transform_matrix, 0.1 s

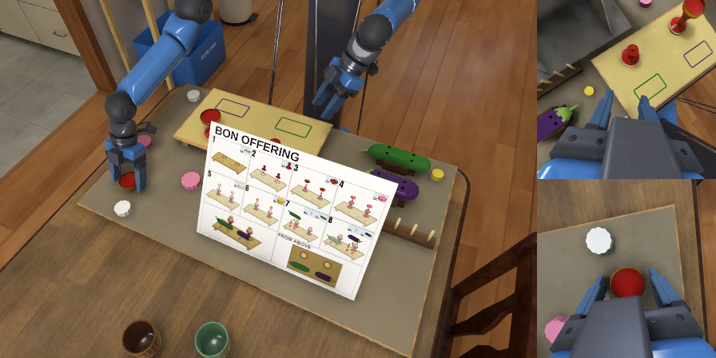R 646 -307 754, 34 0 -94, 0 -100 0, 77. L 309 128 904, 36 -35 -86, -70 -71 0, 46. Base. Camera 1035 345 1595, -53 -28 -80, -44 90 -3
right matrix: 0.940 -0.001 0.342 0.646 0.001 -1.000 -0.004 -0.307 0.342 0.004 -0.940 0.754; gripper: 0.077
left matrix: 0.616 -0.701 0.360 0.309 -0.606 -0.713 -0.353 0.128 0.504 0.000 -0.864 0.904; gripper: 0.046
base: 0.000 0.000 0.000

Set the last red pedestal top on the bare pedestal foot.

right matrix: 0.939 -0.001 0.344 0.646 0.001 -1.000 -0.005 -0.307 0.344 0.005 -0.939 0.751
left matrix: 0.616 -0.701 0.360 0.309 -0.605 -0.713 -0.353 0.128 0.504 0.000 -0.863 0.904
